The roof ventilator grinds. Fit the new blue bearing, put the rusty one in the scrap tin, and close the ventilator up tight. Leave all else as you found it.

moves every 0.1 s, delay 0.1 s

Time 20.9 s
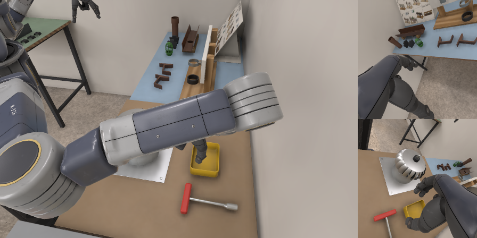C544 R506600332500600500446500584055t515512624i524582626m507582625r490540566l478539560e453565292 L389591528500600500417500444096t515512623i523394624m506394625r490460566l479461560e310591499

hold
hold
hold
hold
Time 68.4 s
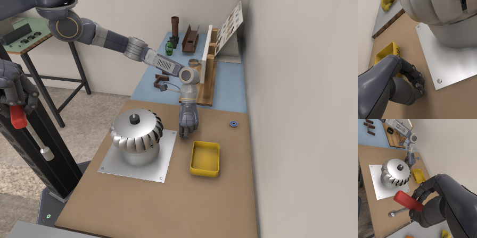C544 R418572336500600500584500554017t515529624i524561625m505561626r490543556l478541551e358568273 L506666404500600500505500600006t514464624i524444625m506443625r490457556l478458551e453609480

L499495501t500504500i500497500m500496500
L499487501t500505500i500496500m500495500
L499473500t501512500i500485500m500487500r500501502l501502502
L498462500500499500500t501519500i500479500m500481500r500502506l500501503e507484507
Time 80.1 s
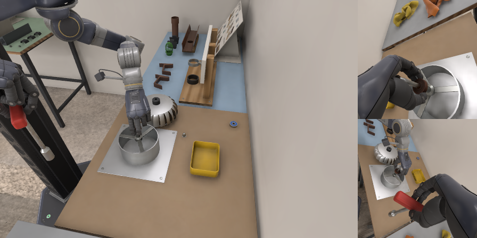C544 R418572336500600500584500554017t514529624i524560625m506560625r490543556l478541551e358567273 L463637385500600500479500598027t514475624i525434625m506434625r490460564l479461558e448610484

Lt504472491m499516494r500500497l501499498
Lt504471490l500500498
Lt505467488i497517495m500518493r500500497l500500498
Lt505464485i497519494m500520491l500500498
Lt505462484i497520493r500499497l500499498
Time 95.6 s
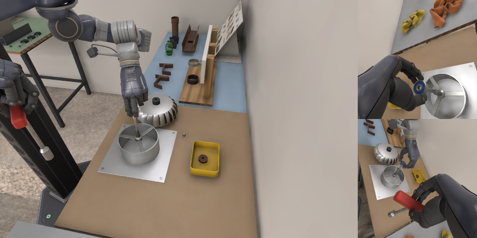C544 R418572336500600500584500554016t515529624i524560625m506560625r490543556l478541551e358567273 L463616385500600500478500598027t514478624i524437626m506435625r490457556l478459551e459599481

hold
L500500502
hold
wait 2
L498500498
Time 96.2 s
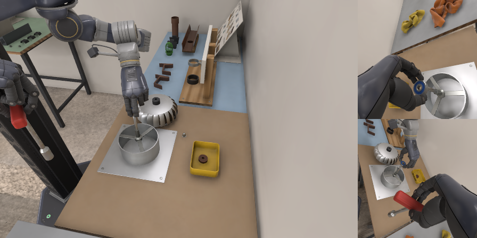C544 R418572336500600500584500554016t515529624i524560625m506560625r490543556l478541551e358567273 L463616385500600500478500598027t514478624i524437626m506435625r490457556l478459551e459599481

L498502497499500500500
L498503498
L499503500
L499505501
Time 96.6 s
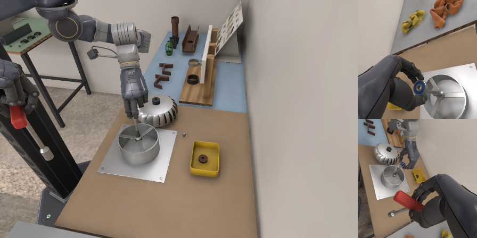C544 R418572336500600500584500554016t515529624i524560625m506560625r490543556l478541551e358567273 L463618384500600499478501598027t514478624i524437626m506435625r490457556l478459551e458600481

L499506501
L499506501
L499505500
L499503500
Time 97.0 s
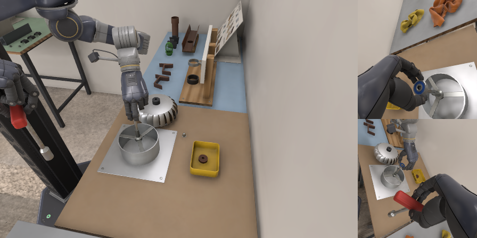C544 R418572336500600500584500554016t515529624i524560625m506560625r490543556l478541551e358567273 L463621384500600499478501598027t514478624i524437626m506435625r490457556l478459551e457602481

hold
hold
L499501501500493499500
L499503501499487498500
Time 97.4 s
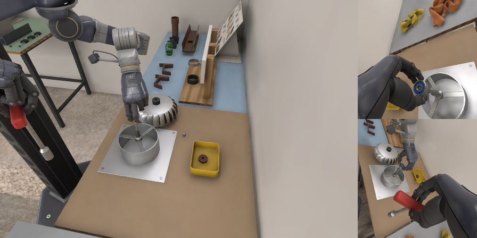C544 R418572336500600500584500554016t515529624i524560625m506560625r490543556l478541551e358567273 L463621384500600499474501597027t514478624i524437626m506435625r490457556l478459551e456603481

L499503500499484498500
L499503500500486499500e502501497
L499504500500497500500
L499504501500508500500
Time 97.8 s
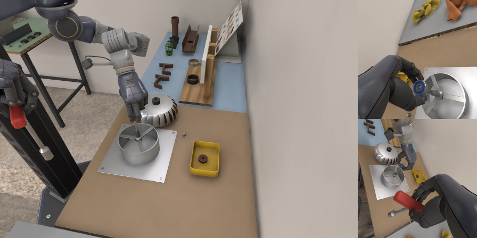C544 R418572336500600500584500554016t515529624i524560625m506560625r490543556l478541551e358567273 L463622384503600498459503591027t514478624i524437626m506435625r490457556l478459551e456604481

Rt502525492 L500504501500508500500
L500503501500504500500
hold
hold
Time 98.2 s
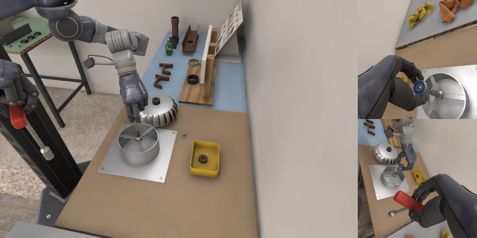C544 R418572336500600500584500554017t515529624i524560625m506560625r490543556l478541551e358568273 L463622384503600497466503594027t515478624i524437626m506436624r490457556l478459551e455604482

L500500500500500500500
hold
Lt501475493m500509497
L499500501
L499499500
hold
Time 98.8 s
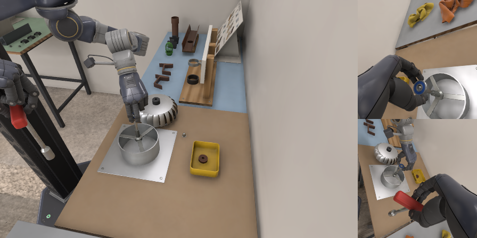C544 R418572336500600500584500554017t515529624i524560625m506560625r490543556l478541551e358567273 L463622384503600497466503594027t515478624i524437626m506436625r490457556l478459551e455604481

hold
hold
L499500500t501476494
L499502501500500500500t500488498i499506498m500504499
L499504501501499500500t500501500i500499500m500499500
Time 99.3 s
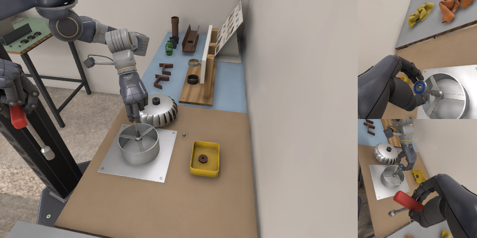C544 R418572336500600500584500554017t515529624i524560625m506560625r490543556l478541551e358567273 L463622384503600497466503594027t515478624i524437626m507436625r490457556l478459551e455604482

L499504501501500501500t500502500i500498500m500498500
L500502501501502501500t500503500i500497500m500497500
L501497502501504501500t500504500i500496500m500497500
L501491503502507501500i500497500m500497500
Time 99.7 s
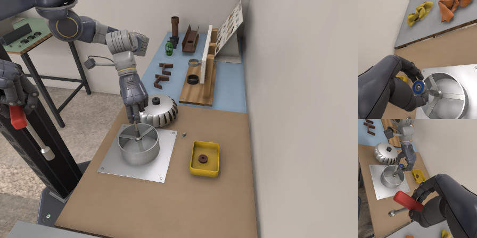C544 R418573336500600500584500554017t515529624i524560625m506560625r490543556l478541551e358567273 L463623384502600499467502594033t515481625i524434626m507433625r490457556l478459551e456603481

L500488504503508502500t500501500
L500489504502508502500t500498500
L500493502501505501500
L499497501t500497500i500496500m500499500r500500503l500500503
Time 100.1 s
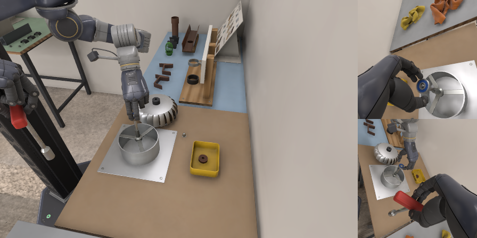C544 R418572336500600500584500554017t515529624i524560625m506560625r490543556l478541551e358567273 L463619386499600502478498598036t515482625i524432626m507430625r490457556l478459551e459599481

Lt500497500r500501503l500501503
Li499497500r500502507l501502506
Lt500495500i499507500m500504501r500502508l501502507
Lt500489500i499507500
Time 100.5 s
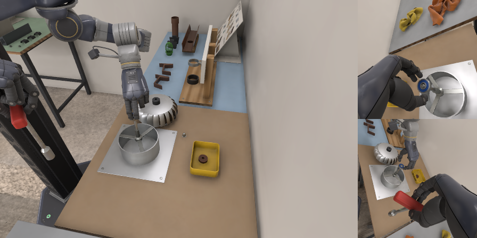C544 R418572336500600500584500554017t515529624i524560625m506560625r490543556l478541551e358567273 L463618386499600502478498598036t515479625i524428626m507429625r490459561l478460555e459599481

Lt500494500i500507500m500505500
Lt500495500i500505500m500506500
Lt500497499i500504499m500503499
Lt501484495i499509497m499508497r500500498l500500498
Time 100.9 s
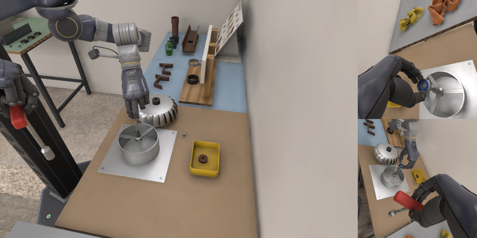C544 R418572336500600500584500554017t515529624i524560625m506560625r490543556l478541551e358567273 L463618386499600502478498598020t515471625i524437626m507436626r490460566l479461560e459599481

Lt500497499i500503499m500502499r499500500l500500499
L499502501t501488496i499506498m499507498r500500498l500500498
L499504501t499506503i501496502m500498502r500500501l500500501
L499505500t500497500i500501500m500502500r501500500l501500500
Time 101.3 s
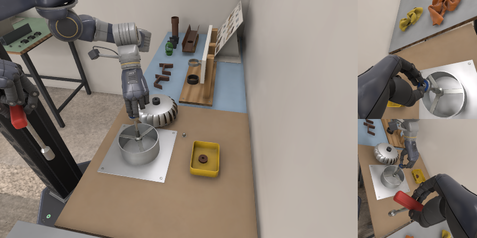C544 R418572336500600500584500554017t515529624i524560625m506560625r490543556l478541551e358567273 L463619386499600502478498598004t516461622i523443624m506442624r490460564l479461558e458600481

L499505500t499508503i501495502m501496502r500500502l500500501
L499507501i501495501m501495502
L499509501t499507501i501494501
L499511501t499507501i501493501m500495502
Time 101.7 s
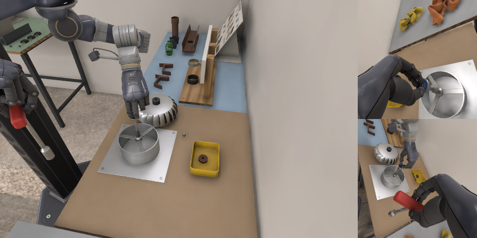C544 R418572336500600500584500554017t515529624i524560625m506560625r490543556l478541551e358567273 L463620386499600501478498598007t515464623i523443624m506441624r490460566l478461559e458600481

L499512501t500507501i501492502m500494502
L499513501t500507502i501491503m500493503
L499512501501500500500i501491504
L499512501t501500500i501494502m500497501
